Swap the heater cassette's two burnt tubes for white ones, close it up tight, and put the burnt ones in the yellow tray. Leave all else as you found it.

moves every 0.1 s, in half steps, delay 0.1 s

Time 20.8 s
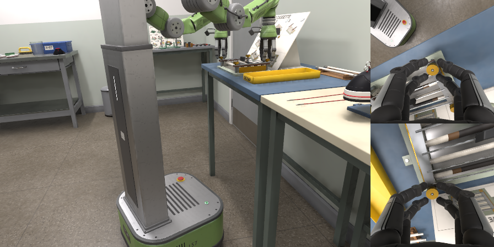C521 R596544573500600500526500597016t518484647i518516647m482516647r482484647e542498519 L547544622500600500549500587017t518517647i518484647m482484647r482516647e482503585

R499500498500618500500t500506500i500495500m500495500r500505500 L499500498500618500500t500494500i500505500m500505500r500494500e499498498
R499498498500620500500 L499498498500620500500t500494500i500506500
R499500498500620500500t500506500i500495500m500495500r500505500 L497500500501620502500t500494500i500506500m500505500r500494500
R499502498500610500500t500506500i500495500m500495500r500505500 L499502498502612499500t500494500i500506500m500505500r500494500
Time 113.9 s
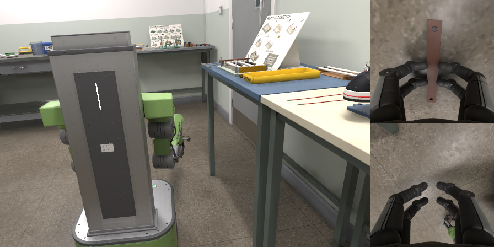C521 R476708648500600500474500404017t518484646i518516646m482517646r482483647e469668575 L384766638500600500465500406016t518517630i518485631m482484631r482516631e373680566

L500490500
L501484502
L501482502
L500480500
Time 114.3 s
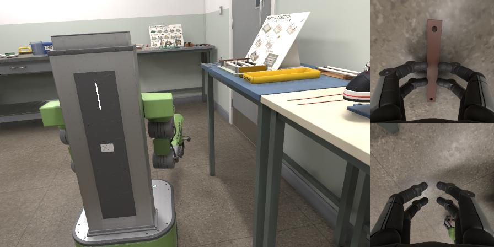C521 R476708648500600500474500404017t518484646i518516646m482517646r482483647e469668575 L384763638500600500465500406016t518517630i518485631m482484631r482516631e373680565

L499478498
L500476500
L500478500
L500486500
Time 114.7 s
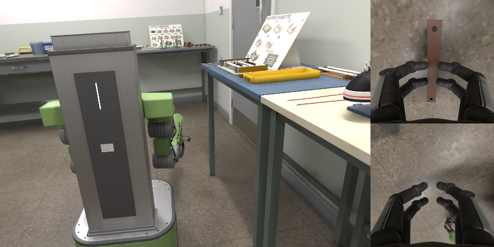C521 R476708648500600500474500404017t518484646i518516646m482517646r482483647e469668575 L384759638500600500465500406016t518517630i518485631m482484631r482516631e372679564

hold
hold
L500498500
L500494500
L500480500
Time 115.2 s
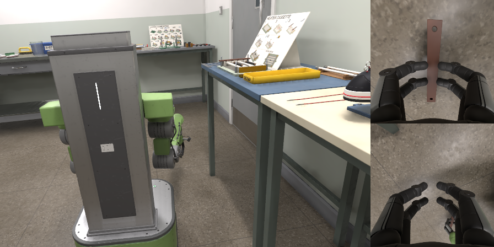C521 R476708648500600500474500404017t518484646i518516646m482517646r482483647e469668575 L384758638500600500465500406016t518517630i518485631m482484631r482516631e372679564

L497462500
L490440500
L477428500
L460426500500498500500
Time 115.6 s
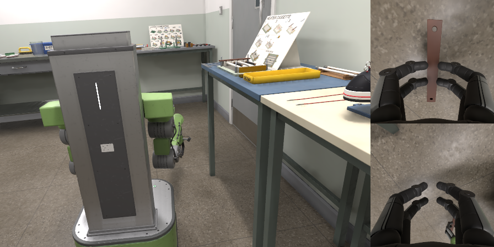C521 R476708648500600500474500404017t518484646i518516646m482517646r482483647e469668575 L383749638500600501465501406016t518517630i518485631m482484631r482516631e371677562

L444434499
L433446498498496501500
L424456499
L420462500498496501500
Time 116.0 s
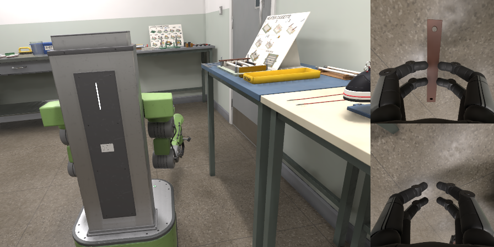C521 R476708648500600500474500404017t518484646i518516646m482517646r482483647e469668575 L370736638500600501467501406016t518517630i518485631m482484631r482516631e367674561

L420464500
L419466499500498500500
L419466499500496500500t500498499r500492496
L419466499
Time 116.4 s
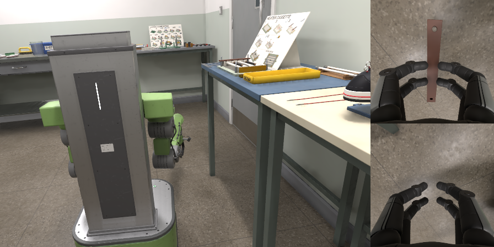C521 R476708648500600500474500404017t518484646i518516646m482517646r482483647e469668575 L353728638500600500469501405016t518517630i518485631m482484631r482516631e362671562

L419466499498498501500
L419466499498496501500
L420466500e469488516
L419466499501496502500e468488517
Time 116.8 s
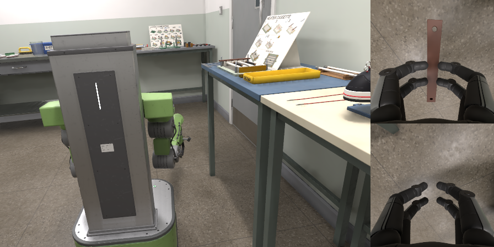C521 R476708648500600500474500404017t518484646i518516646m482517646r482483647e469668575 L335721638501600500472500404016t518517631i518485631m482484631r482516631e355668565

L422468499e468484517
L434470499e470484517
L452480499
L474488499
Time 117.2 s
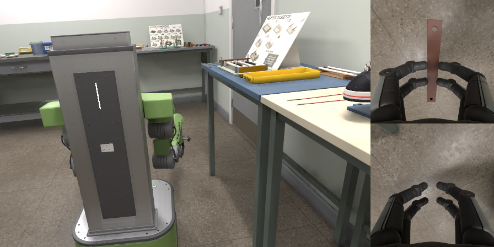C521 R476708648500600500474500404017t518484646i518516646m482517646r482483647e469668575 L320715638500600500473500404016t518517631i518485631m482484631r482516631e349665568

L492494499
hold
hold
hold
R500494500e500494500 L500494500500498500500e500496503
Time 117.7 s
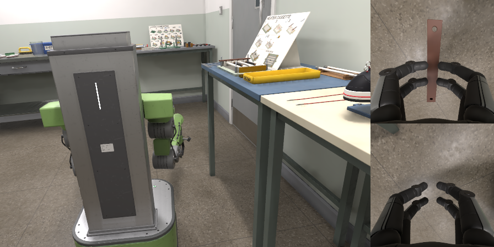C521 R476708648500600500474500404017t518484646i518516646m482517646r482483647e469668575 L317714638500600500473500404016t518517631i518485631m482484631r482516631e349665568

R500486500e500486500 L500486500e500488503
R500478500e500480500 L500478500e498480501
R499472498e500474500 L500472500e500474500
R500464500e500466500 L500464500e500468500
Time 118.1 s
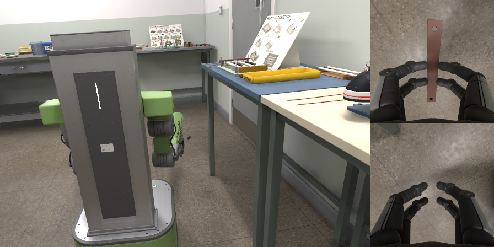C521 R476704648500600500474500404017t518484646i518516646m482517646r482483647e469664575 L317710638500600500474500404016t518517631i518485631m482484631r482516631e348661568

R502456499e501460502 L500454500e498460501
R502452499e501456502 L502450499e500456503
R500450500e501454502 L502450499e500454500
R500452500e500456503 L500454500e500454500
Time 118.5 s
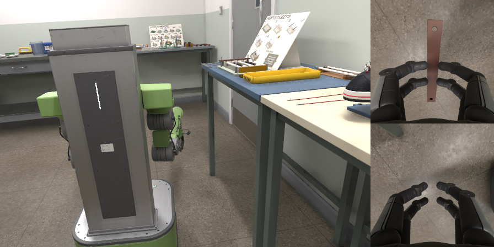C521 R476694648500600500474500404017t518484646i518516646m482517646r482483647e469655575 L318700638500600500474500404016t518517631i518485631m482484631r482516631e349652569

R499456498e500458500 L499458498e498458501
R499460498e500458500 L499458498e498460501
R500458500e500458500 L500456500e500458500
R502456499e501458502 L500456500e501456502
